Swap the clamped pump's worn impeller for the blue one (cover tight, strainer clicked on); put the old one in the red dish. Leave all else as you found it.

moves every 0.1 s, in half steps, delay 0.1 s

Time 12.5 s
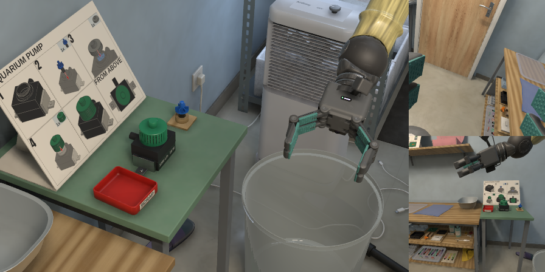C539 R553687463461533414408493538112e637604593

hold
B500500506
B500500520
R500500496 B500500537
B500500551
B500500559
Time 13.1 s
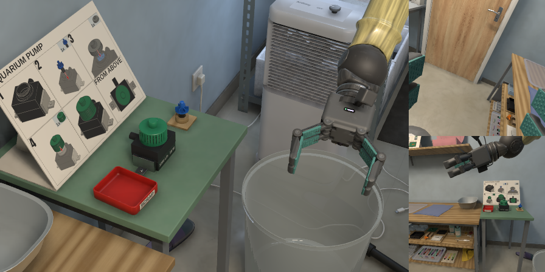C539 R555687451468533411405493531112e631604589

R500500498 B500500560
B500500554
R502500500 B500500543
B500500526
R500498504
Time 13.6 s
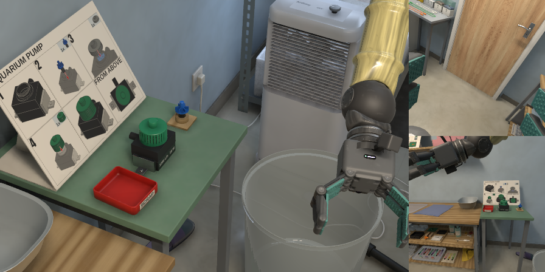C539 R563687422486533407401493512112e610604571

hold
hold
hold
hold
hold
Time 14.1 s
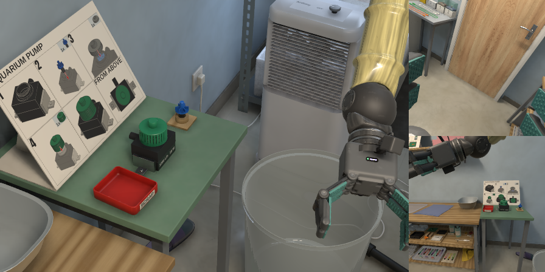C539 R564687422487533407401493512112e609604570

hold
R488506521508496517500
R473514545517490538500
R458518571525482562500e535470510
R446524591535474576500e545462505
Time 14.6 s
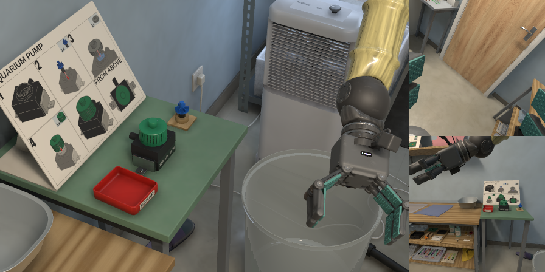C539 R560689429484537409404472505112e611602572

R437528602542468584500e548460498
R434530608546464585500e542464497
R432532610548460585500e536468494
R432532612552456583500e527474493
R434532610553452578500e521480492
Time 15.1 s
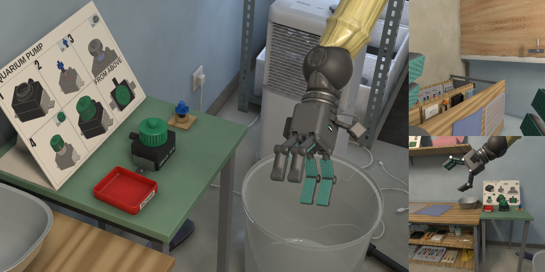C539 R542697457476555420458420457112e621594574

R432530612555448576500e515486492
R432530610555444572500e509492491
R432532610558442568500e501498494
R434532610560438564500e496502496
R432530612559436562500e492504497
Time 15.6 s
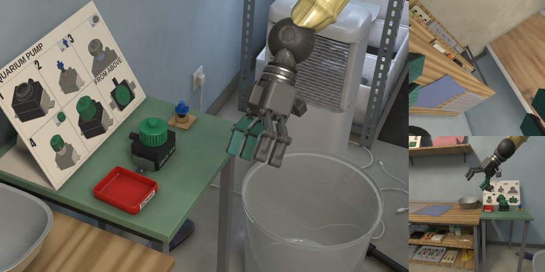C539 R524706488469572438542452423112e624592575

R432530612561432557500e488508497
R432532612563430553500
R432532610564430547500
R434532610565428543500
R434530610565424539500
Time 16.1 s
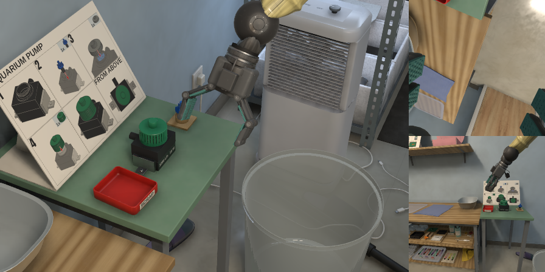C539 R506714518463584460591523465112e620597578

R434530612566422533500
R433532614568422528500
R432532610567422522500
R434530610567420518500e463544510
R434530610566420513500e463546512
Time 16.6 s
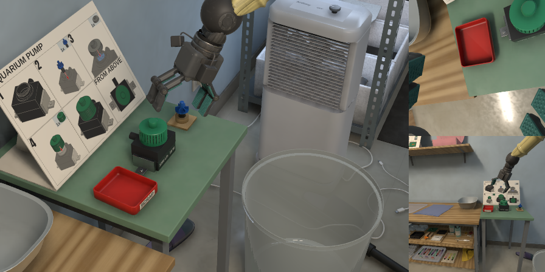C539 R487722549460590485573541555112e611607583

R437528604563424509500
R444526591557432504500
R458520569544448501500
R471512546530464501500
R486504522516482502500
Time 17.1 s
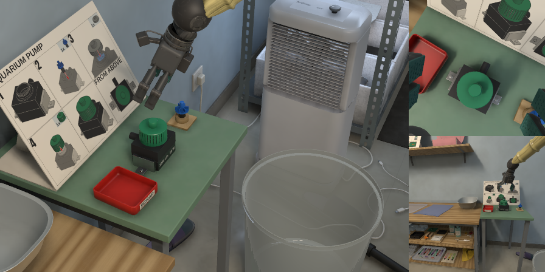C539 R473729573459591504521505598112e602620588

R496500504506496501500
R500500498
hold
hold
hold
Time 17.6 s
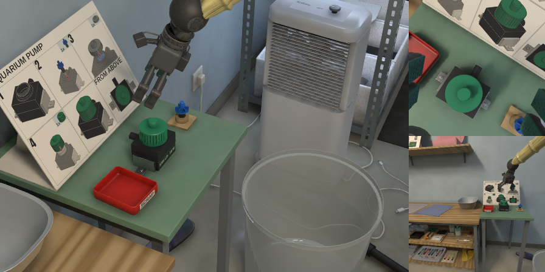C539 R472730575459591507517500599112e601622588

hold
R500500496
hold
hold
hold
R502518496500500500473
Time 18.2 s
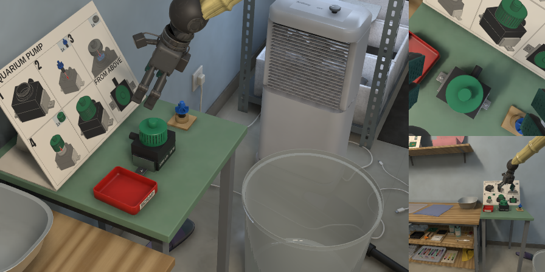C539 R472730575459591507517500599112e601622588

R501538494500498500460
R499554492500498500460
R499554494500500500460
R501546494500500500474
R502536496
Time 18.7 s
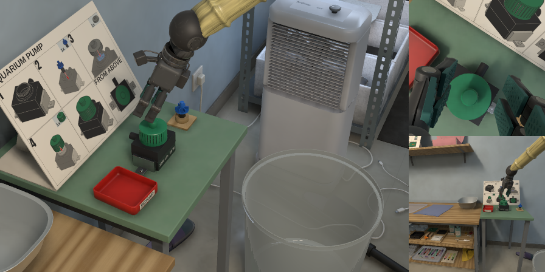C539 R472741573459591507516500599045e597626586

R500530498
R500528500
R500518500
hold
hold
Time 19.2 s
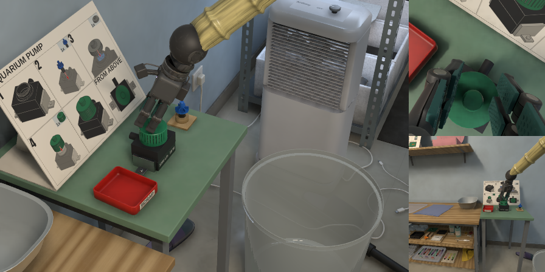C539 R472748573459591506516500599042e595629585

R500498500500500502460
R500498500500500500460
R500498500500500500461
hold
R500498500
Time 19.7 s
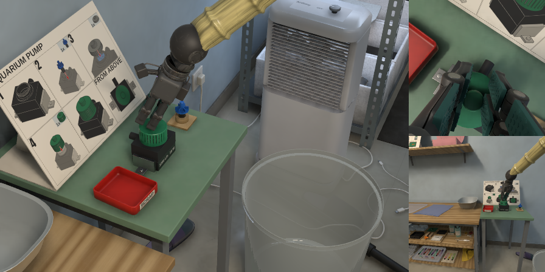C539 R472748573458591506516500599022e595629585

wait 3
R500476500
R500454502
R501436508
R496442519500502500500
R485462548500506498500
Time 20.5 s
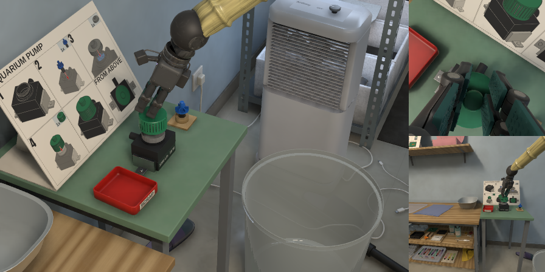C539 R472738574458591507516500599023e597626587

R477488579500510498500
R473504598500510500500
R473512600500510502500
R479536581500510502500
R484562554
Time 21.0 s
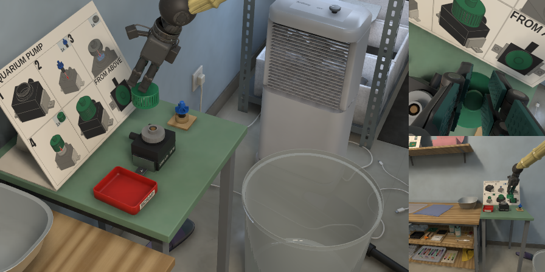C539 R465737597460591509524501597022e598633595

R491586527502504502500
R497592506
R502580498
R502560496
R502536498
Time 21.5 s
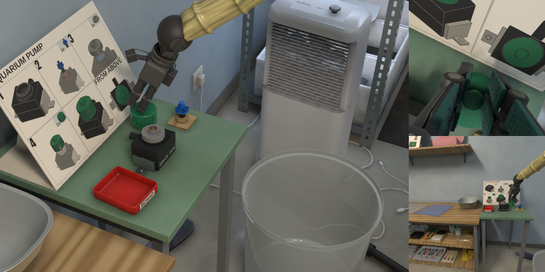C539 R463759602459591511527500596022e592646597

R502522498
R500510498
hold
hold
R502500500500500500520
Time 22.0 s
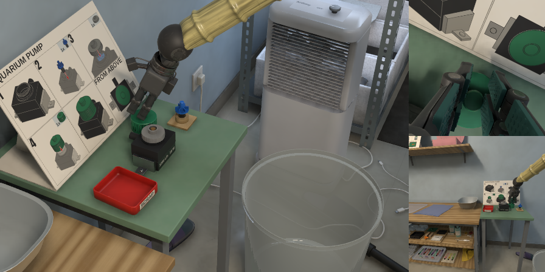C539 R463763602459591511527500596022e590649596

hold
hold
hold
R500498498
hold
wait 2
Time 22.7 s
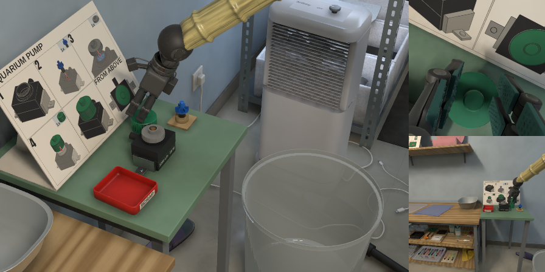C539 R463763602459591511527500596042e590649596

R500474500
R500450498498506500500
R503438492486528500500
R506444485473556497500
R506462479465578496500
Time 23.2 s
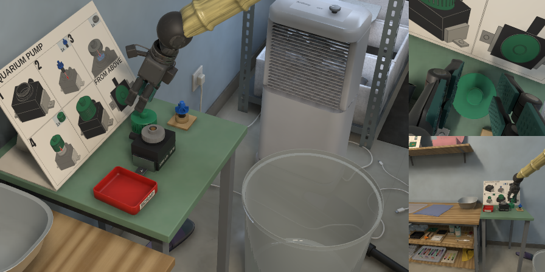C539 R464753601461592510541507591042e592644595

R507484475461592494500
R509496475461600494500
R509496475465602492500
R509496475469602492500
R509498473471604491500
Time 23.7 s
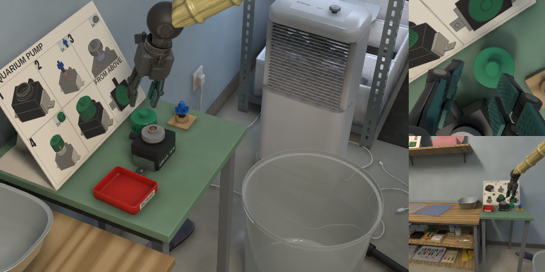C539 R466750595475597507595524518042e589640585

R509498475473604491500
R509498477477604491500
R507496477481606490500
R507498477483606492504
R507498477485606494500
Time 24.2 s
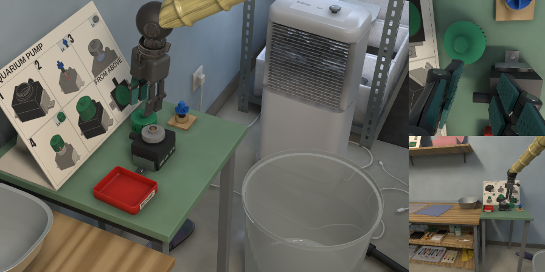C539 R468749588488599503566510425042e583640571

R508500479487608495506
R506498481490606497500
R506500481492606499504
R506498481494608499500
R508498483494608499504
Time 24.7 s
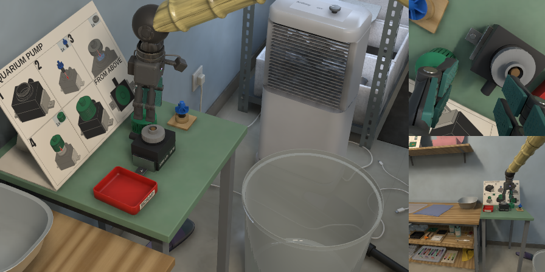C539 R470749583493600502471500404054e580640558

R506500483492608499500
R506500483494606499504
R506500481494608499500
R506500481496608498504
R508500483496608496500
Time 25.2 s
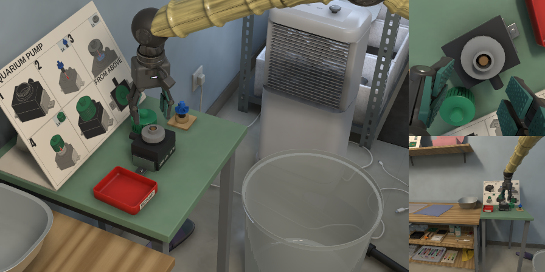C539 R472749579496600501403496476066e578641544

R506500483496606498504
R506500481498606498500
R506498481498606498503
R504498483498596498500
R505500487498578498500e500504484
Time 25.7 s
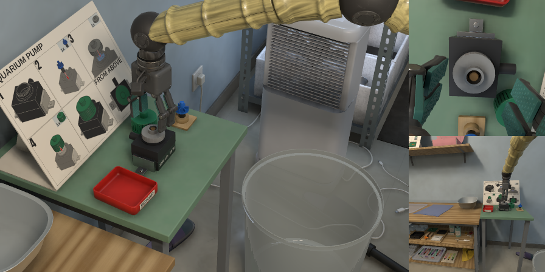C539 R474749574499600500428499570074e577645532

R503502494500544498500e502498500
R502500498500514500500
hold
hold
R500520500500500500495
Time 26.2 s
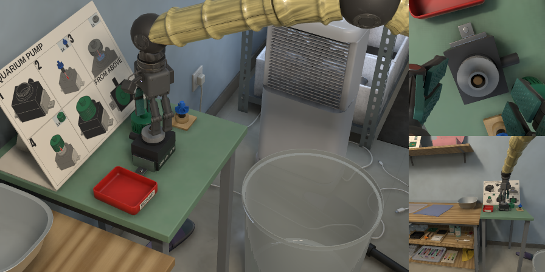C539 R474749572500600500450500587074e577645530

R498538502500500500494
R498544502
R498534500
R502518498
hold
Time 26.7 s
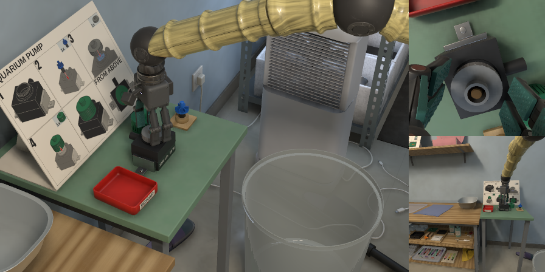C539 R474758573500600500450500587068e575650531

R500500500
R500500500500500500475
hold
R500498500
hold
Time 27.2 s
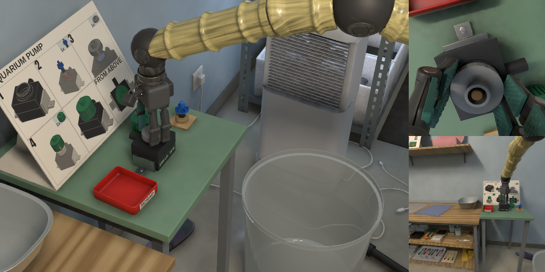C539 R474758573500600500450500587054e575650531

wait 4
R500496500
hold
hold
R500496500500478500500
R500496500500454500500
R500496500500430500500
R500496500500410500500
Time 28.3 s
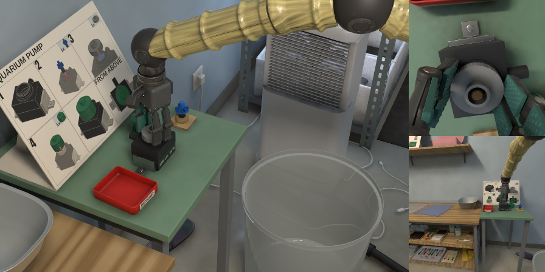C539 R474758573500600500432500574054e575649533

R500496500502396500500
R500496500502392500500
R500496500500388500500
R500496500500386500500
R502496500500384500500
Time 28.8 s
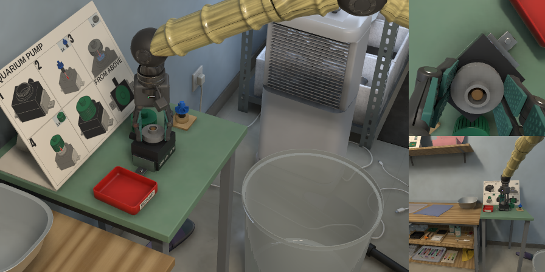C539 R474758573500600500402500482054e576646542

R502496500500386500500
R502496500502384498500
R502498500502384498500
R502498500502384500500
R502498500502384500500
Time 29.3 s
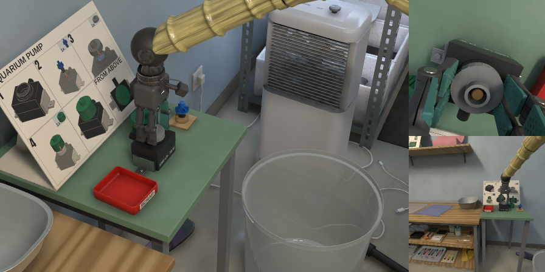C539 R474758573499600500471499404054e578643555

R502498500502384498500
R502498502502384500500
R504498502502384500500
R504498502502384500500
R502498502502384502500
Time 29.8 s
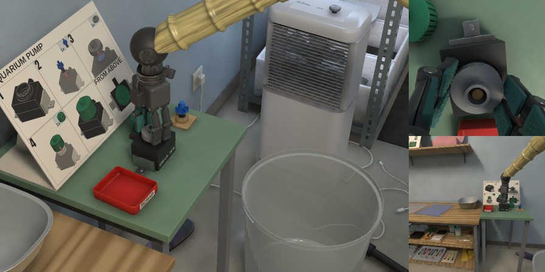C539 R474758572500600499572499431054e580645567

R502498502502386502500
R502498502502386502500
R502498502502388502500
R502498502500388502500
R502498502500392502500
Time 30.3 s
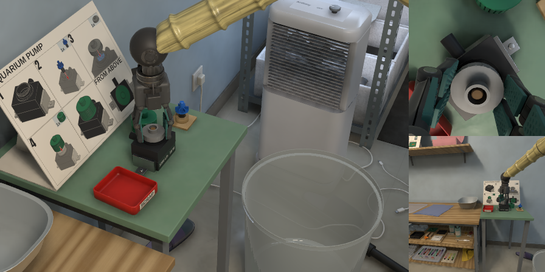C539 R474758572501600500595499532054e582648578

R502498504500398502500
R502498504500406500500
R502500502500428500500
R500500502500454502500
R500500502500476500500
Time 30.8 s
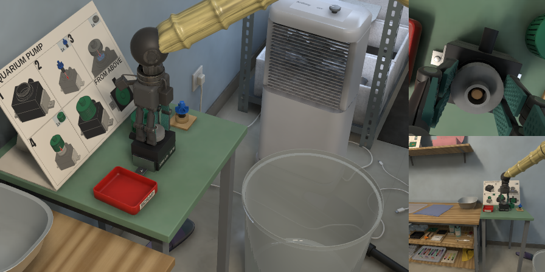C539 R474757572500600500541500591054e584652585

R500500502500492500500
hold
R500500502500500500500
hold
R500500502500502500514
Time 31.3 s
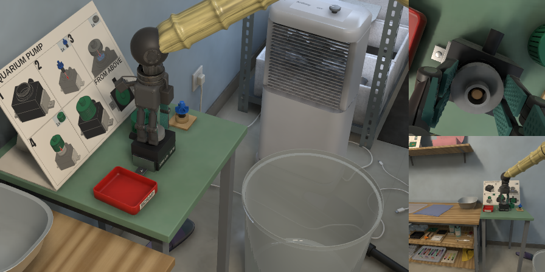C539 R474757572500600500534500594054e584653586

R500498502
R500496502
R502498498500508500500
R502500496500520500500
R500500496500540500500
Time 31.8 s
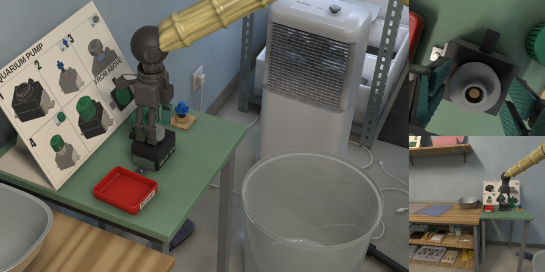C539 R474757573500600500538500592068e584652586

R500500498500560500500
R500500500500582500500
R502498502500598500500
R502498500500608502500
R500498500500610502500
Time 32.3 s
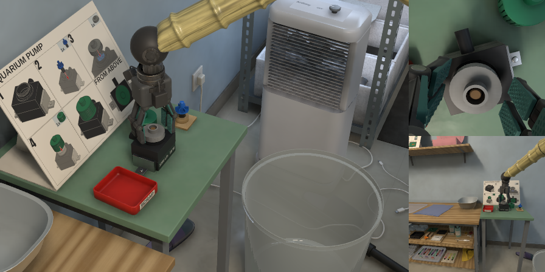C539 R474757573500600500590500544068e583649581

R500498498500608500500
R500498500500610500500
R500500500500610500500
R500500500500608500500
R500500498500608500500
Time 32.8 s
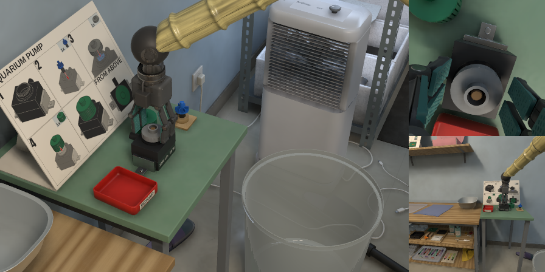C539 R474757573500600500583500444068e581645570

R500498498500610500500
R502498500500610500500
R500498500500610500500
R500500498500610500500
R500500498500610500500
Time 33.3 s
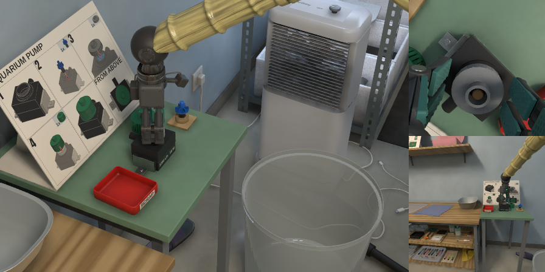C539 R474757573500600500493500400068e579643559

R500498500500608500500
R500498500500608500500
R500500500500608500500
R500500498500610500500
R502500498500610500500
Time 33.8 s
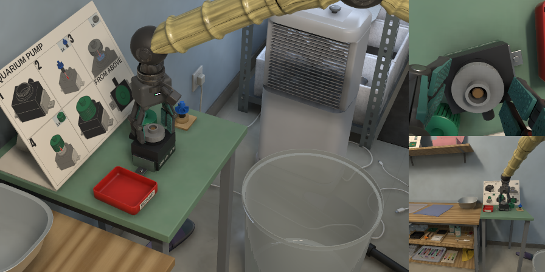C539 R474757573500600500410500456068e577644547

R502500500500608500500
R502500500500608500500
R500500500500608500500
R500500500500602500500
R500500498500588500500
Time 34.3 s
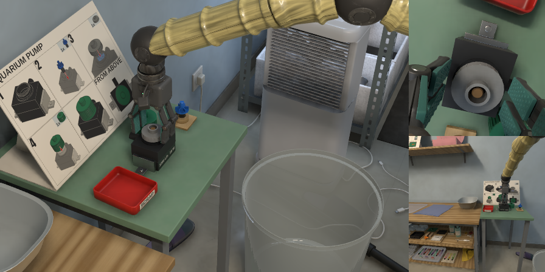C539 R474757573500600500416500555068e576647536

R500500500500568500500
R500500500502544500475
R500500500502522500500
R500500498500508500500
hold
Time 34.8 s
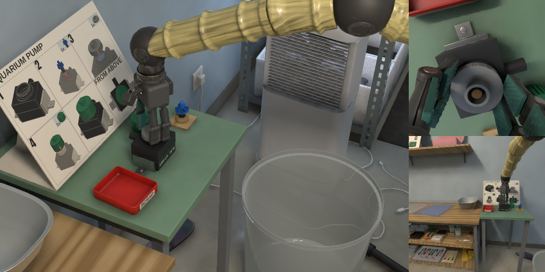C539 R474757573500600500450500587054e575650531

hold
R500500500500484500500
R500500500500464500500
R500500500500440500500
R500498500500418500500
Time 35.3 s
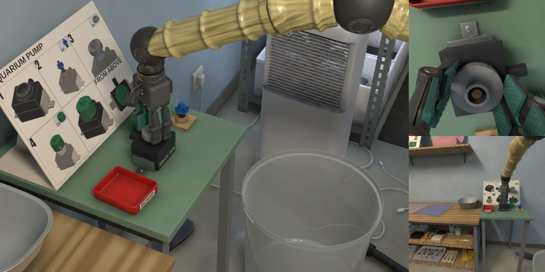C539 R474757573500600500435500576053e575649532

R500498500500402500500
R500498500500394500500
R502498500500390500500
R502498500500388500500
R502498500500384500500
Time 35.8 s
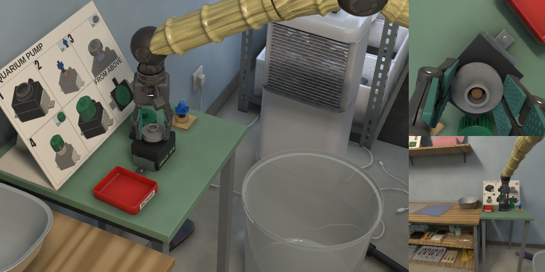C539 R474757573500600500401500489053e577645542

R502498500500384500500
R502498500502384500500
R502500500502386500500
R502500502500384500500
R502500502502384498500
